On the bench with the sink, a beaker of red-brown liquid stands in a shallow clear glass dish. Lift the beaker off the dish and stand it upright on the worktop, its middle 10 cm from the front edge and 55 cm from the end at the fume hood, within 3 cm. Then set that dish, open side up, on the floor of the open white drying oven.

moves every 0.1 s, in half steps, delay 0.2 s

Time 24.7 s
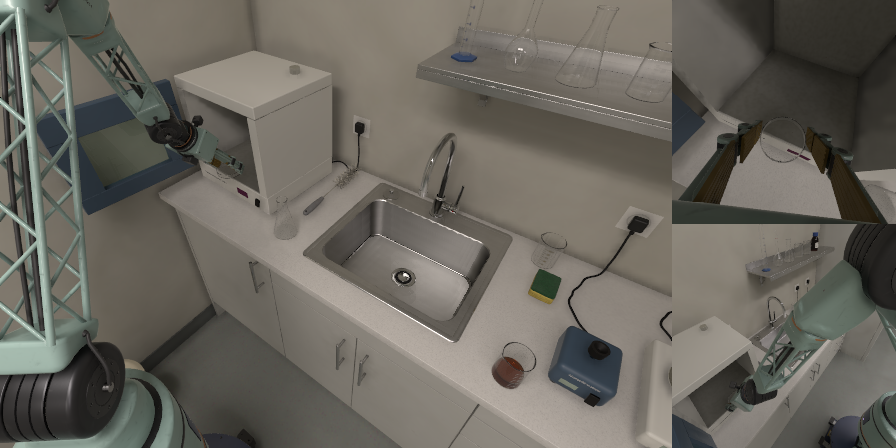C543 R403677527524577559593500463086e386515411

R541508562
R531512547
R521518533
R510518521
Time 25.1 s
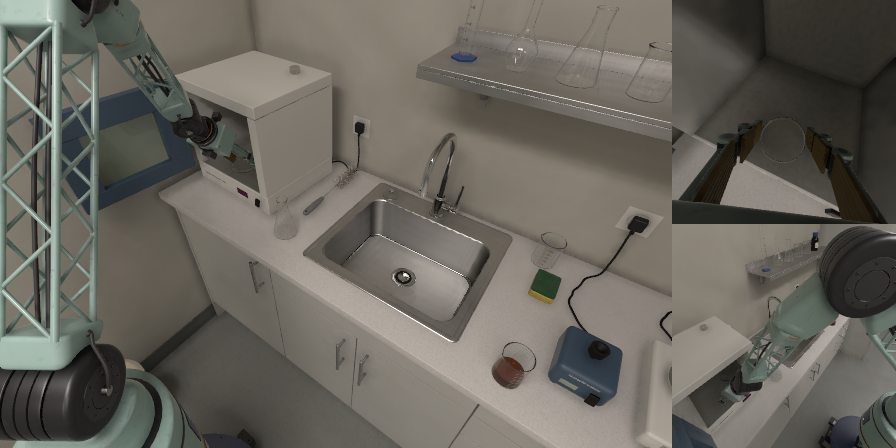C543 R412680540524577559593500463086e391521419

R505514510
hold
hold
R500502500
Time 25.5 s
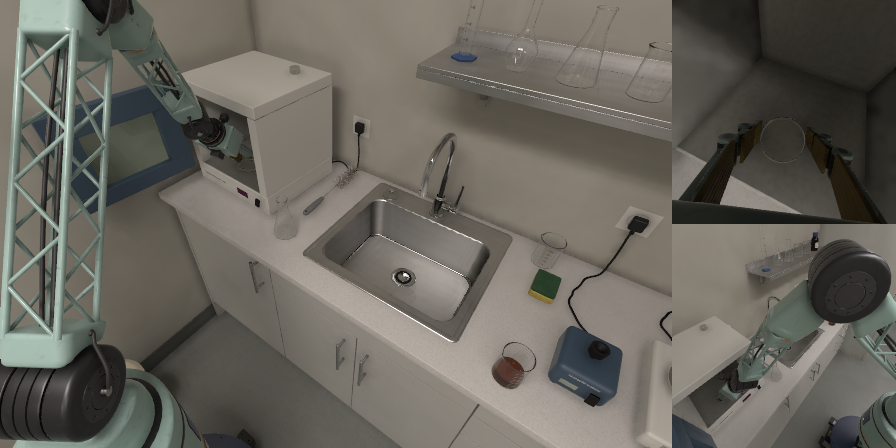C543 R415683544524577560593500463086e392524422

hold
R500502500500500500524
hold
hold
hold
